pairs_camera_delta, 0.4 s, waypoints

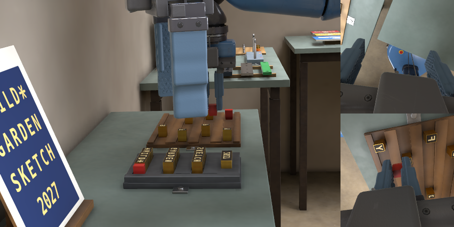R 83 -20 1107, 5 97 22, -99 2 13, 16. L 9 -20 529, 5 97 22, -14 -21 97, 94. Base. Camera 1125, -5 -97 -22

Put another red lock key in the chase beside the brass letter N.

R: position x=-37 y=+23 z=-93 rotation rx=-0.4 ry=+0.0 rz=+0.2 grip=-16 | L: position x=+0 y=+0 z=+0 | base forward=+0 left=+0 turn_left=+0.0
